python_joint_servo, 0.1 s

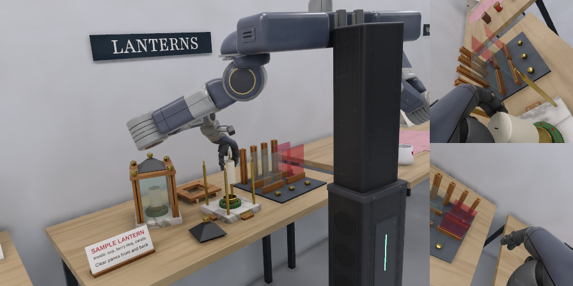R joints 101 61 -39 112 79 -108 -8, 305 -462 414, 0 0 -100, 100 0 0, 96, tips 15 -12 123, 24 105 124, 6 106 125, -10 40 66, -22 39 59. L joints 47 66 -99 99 73 -49 -23, 449 63 191, 9 3 -100, -30 95 0, 41, tips 15 -17 124, 24 -74 125, 6 -72 125, -10 -43 56, -22 -41 51. Torso joints 694. Base. Camera -669 716 591, 86 -46 -23, -49 -87 -8
right.servo_j([1.758, 1.061, -0.680, 1.958, 1.371, -1.884, -0.135])
right.gripper.move(0.096)
right.move_thumb(0.015, -0.012, 0.123)
right.move_index(0.024, 0.105, 0.124)
right.move_middle(0.006, 0.106, 0.125)
right.move_ring(-0.010, 0.040, 0.066)
right.move_little(-0.022, 0.039, 0.059)
left.servo_j([0.827, 1.148, -1.731, 1.733, 1.271, -0.858, -0.395])
left.gripper.move(0.041)
left.move_thumb(0.015, -0.017, 0.124)
left.move_index(0.024, -0.074, 0.125)
left.move_middle(0.006, -0.072, 0.125)
left.move_ring(-0.010, -0.043, 0.056)
left.move_little(-0.022, -0.041, 0.051)
torso.move(0.694)
base.move(0.000, 0.000, 0.000)

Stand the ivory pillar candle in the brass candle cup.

right.servo_j([1.759, 1.058, -0.681, 1.959, 1.370, -1.883, -0.137])
right.move_index(0.023, 0.106, 0.124)
right.move_little(-0.021, 0.039, 0.059)
left.servo_j([0.829, 1.086, -1.795, 1.667, 1.222, -0.791, -0.435])
left.gripper.move(0.026)
left.move_thumb(0.016, -0.035, 0.121)
left.move_index(0.023, -0.064, 0.123)
left.move_middle(0.006, -0.064, 0.123)
left.move_little(-0.021, -0.041, 0.051)
